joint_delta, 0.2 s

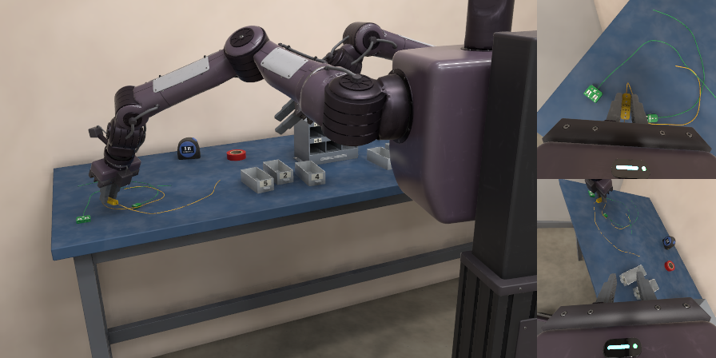R joints 89 -7 -73 89 -67 -33 -98, 457 276 211, 47 59 -66, 87 -16 47, 36. L joints 107 22 118 68 45 2 32, 515 709 44, 39 33 -86, 64 -77 0, 15. Torso joints 643. Camera -763 524 530, 92 -16 -35, -19 -98 -4

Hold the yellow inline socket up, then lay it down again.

R500501500501500500500500 L474523517470489492507485
